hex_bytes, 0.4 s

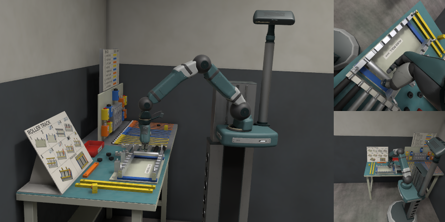R -87 541 1762, 1 80 59, -7 59 -80, 13, tips 15 27 125, 15 66 125, 7 43 74. Base. Camera 628, 1 19 98, 100 -4 0

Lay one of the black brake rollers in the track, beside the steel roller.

80C65969B7D085B940DF2800800800800800800800800800800800800
